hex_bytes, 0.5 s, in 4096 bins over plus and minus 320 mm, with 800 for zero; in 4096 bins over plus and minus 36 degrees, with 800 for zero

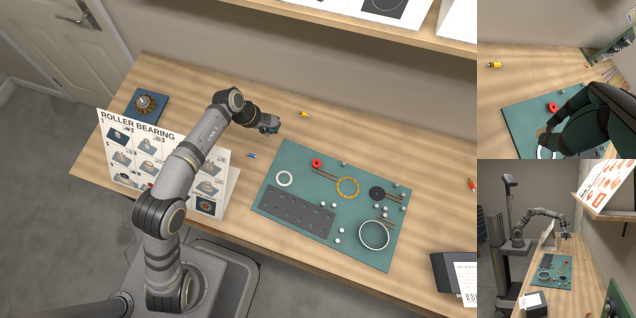R 47 817 408, 0 100 0, 100 0 -1, 3, tips 13 27 105, 13 49 106, 5 37 54. Base. Camera 1871, -5 93 36, 100 5 0

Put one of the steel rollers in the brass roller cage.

7FF802800800800800FEF80080080080080080080080080080698B7FA
